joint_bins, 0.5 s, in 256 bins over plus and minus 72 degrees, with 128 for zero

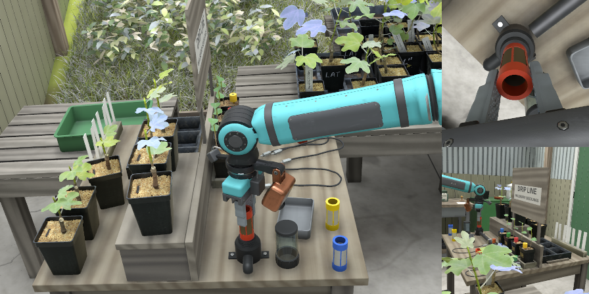R joints -1 8 95 0 77 -163, 732 7 125, 0 0 -100, -28 -96 0, 33. Camera 513 933 893, 23 -82 -52, -97 -22 -9

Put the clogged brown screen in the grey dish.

128 127 124 128 133 128 53
